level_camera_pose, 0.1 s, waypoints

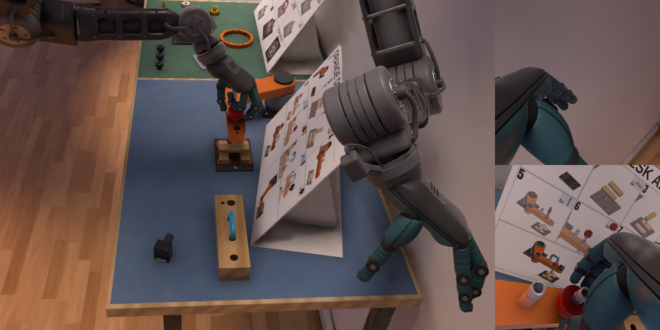R 24 730 1042, -1 100 0, 93 1 -37, 45, tips 15 17 124, 24 76 125, 6 77 126, -10 40 66. L 233 512 394, -7 96 -27, -96 1 29, 96, tips 15 12 123, 21 -106 124, 4 -106 125, -13 -107 122. Camera 1628, 4 65 76, 100 -7 0
R506682510499600500593501463045t500500500i500500500m500500500r500500500 L558628348493596473404501529096t500500500i500500500m500500500r500500500

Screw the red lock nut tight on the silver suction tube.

R506682511499600500589501546045i500499500r500499500 L558628349
